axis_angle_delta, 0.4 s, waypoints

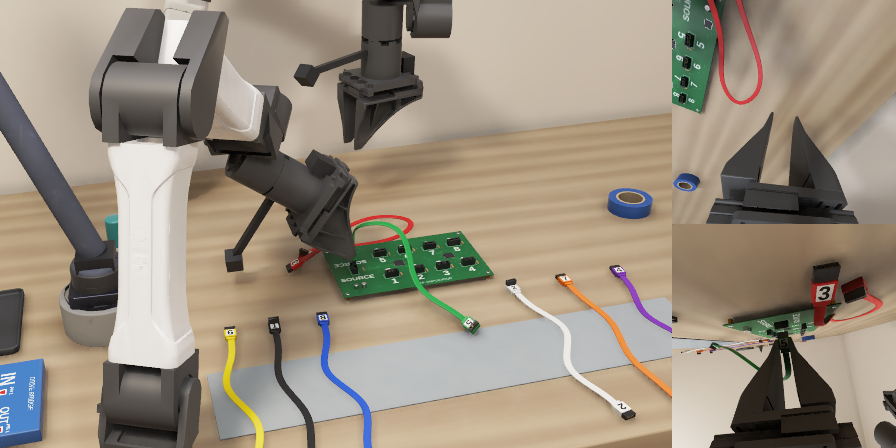R 305 44 38, 80 5 -60, -7 100 -1, 13. L 352 238 109, -3 -1 -100, -35 94 0, 26. Camera 131 -959 630, 14 87 -48, 98 -17 -2

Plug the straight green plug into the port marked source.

right position: 0.0 0.0 -0.1; gripper: 0.3
left position: -0.1 0.0 0.0; rotation: -0.12 0.87 -0.48 0.3
